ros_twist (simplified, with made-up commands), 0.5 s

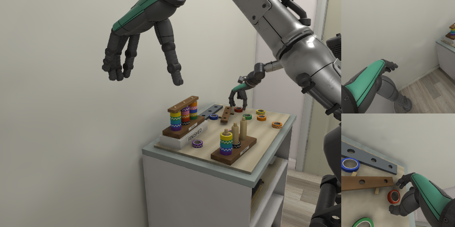R 580 -490 41, 0 -1 -100, 93 -37 1, 60, tips 15 9 125, 23 85 126, 6 83 125, -10 40 66, -21 39 59. L 405 436 422, 0 0 -100, -100 0 0, 96, tips 15 12 123, 21 -106 124, 4 -106 125, -13 -107 122, -28 -104 102. Base. Camera 105 811 532, 53 -77 -36, -83 -55 -5

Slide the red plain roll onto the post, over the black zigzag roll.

right_twist: {linear: {x: 0.000, y: -0.002, z: -0.020}, angular: {x: 0.00, y: 0.00, z: 0.00}}
right_gripper: {position: 0.045}
right_thumb: {thumb_x: 0.000, thumb_y: 0.014, thumb_z: 0.000}
right_index: {index_x: 0.000, index_y: -0.012, index_z: 0.000}
right_middle: {middle_x: 0.000, middle_y: -0.015, middle_z: 0.000}
right_ring: {ring_x: 0.000, ring_y: 0.000, ring_z: 0.000}
right_little: {little_x: 0.000, little_y: 0.000, little_z: 0.000}
left_twist: {linear: {x: 0.000, y: 0.000, z: 0.000}, angular: {x: 0.00, y: 0.00, z: 0.00}}
left_gripper: {position: 0.096}
left_thumb: {thumb_x: 0.000, thumb_y: 0.000, thumb_z: 0.000}
left_index: {index_x: 0.000, index_y: 0.000, index_z: 0.000}
left_middle: {middle_x: 0.000, middle_y: 0.000, middle_z: 0.000}
left_ring: {ring_x: 0.000, ring_y: 0.000, ring_z: 0.000}
left_little: {little_x: 0.000, little_y: 0.000, little_z: 0.000}
cmd_vel: {linear: {x: 0.000, y: 0.000}, angular: {z: 0.000}}
